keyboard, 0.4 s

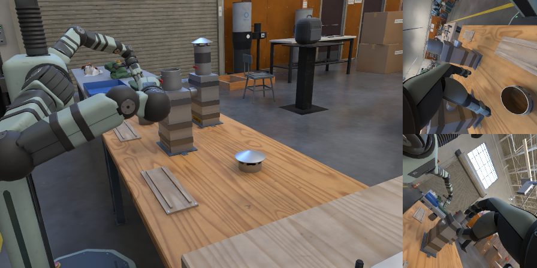R -161 198 829, -16 62 77, -14 -79 60, 36, tips 13 15 104, 20 64 106, 6 64 105, -8 34 55. L -334 305 1605, 26 96 7, -37 4 93, 81, tips 13 10 103, 20 -85 105, 5 -89 106, -9 -34 55. Base. Camera 521, -1 34 94, 100 4 0

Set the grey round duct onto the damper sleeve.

L> d3 f77 w23 k1 q13 j4
